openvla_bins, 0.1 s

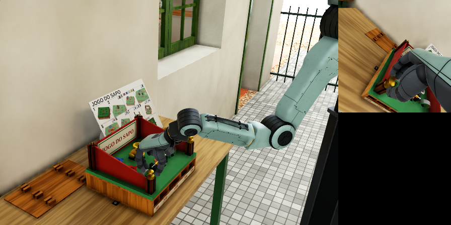R -64 200 1146, -4 86 50, -86 -29 42, 34, tips 19 30 149, 31 83 150, 8 83 150, -14 48 78. Base. Camera 857, 4 -91 -42

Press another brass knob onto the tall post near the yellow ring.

133 112 126 127 127 127 113 128 126 128 128 130 128 128 131 128 128 128 128 128 128 128
